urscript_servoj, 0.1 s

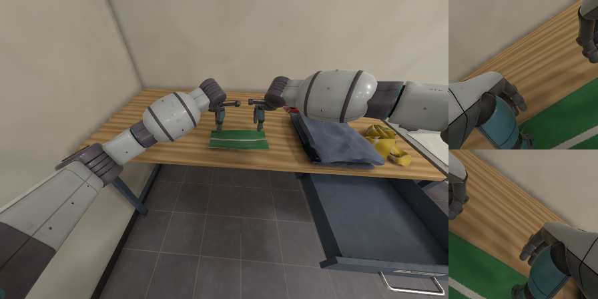R joints -56 144 76 88 60 -55 61, 899 -114 864, -1 0 -100, 100 8 -1, 50, tips 22 23 153, 30 93 155, 5 93 155. L joints 92 29 -59 90 34 -84 53, 882 88 854, -2 0 -100, -100 -8 2, 49, tips 21 -23 153, 30 -93 154, 6 -93 154. Torso joints 374. Base. Head 5 45. Camera 237 7 1326, 70 6 -71, 9 -100 0
servoj([-0.9804, 2.5195, 1.3233, 1.5385, 1.0461, -0.9619, 1.0643]) # right
rq_move(148) # right
set_thumb([0.022, 0.023, 0.153]) # right
set_index([0.030, 0.093, 0.155]) # right
set_middle([0.005, 0.093, 0.155]) # right
servoj([1.6137, 0.4974, -1.0230, 1.5715, 0.6010, -1.4658, 0.9310]) # left
rq_move(150) # left
set_thumb([0.021, -0.023, 0.153]) # left
set_index([0.030, -0.093, 0.154]) # left
set_middle([0.006, -0.093, 0.154]) # left
set_torso([0.374])
set_base([0.000, 0.000, 0.0000])
set_head([0.0875, 0.7854])

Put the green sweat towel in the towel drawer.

servoj([-0.9749, 2.5281, 1.2754, 1.5357, 1.0328, -0.9241, 1.0999]) # right
rq_move(147) # right
set_thumb([0.022, 0.022, 0.153]) # right
servoj([1.5940, 0.5048, -1.0264, 1.5817, 0.5822, -1.4427, 0.9449]) # left
rq_move(149) # left
set_thumb([0.022, -0.023, 0.153]) # left
set_torso([0.377])
set_base([0.000, 0.000, 0.0001])
